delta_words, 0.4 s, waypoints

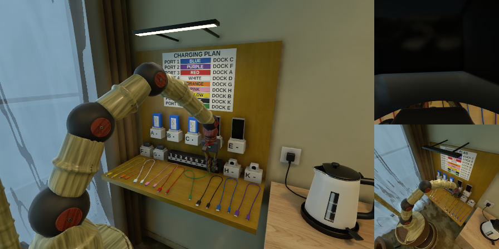R 136 501 924, 8 99 14, 89 -1 -45, 15. Base. Camera 552, 0 26 97, 100 0 0

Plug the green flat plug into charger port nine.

R right 5 up 2 away 10 tipaway 1 close 14 B500500500
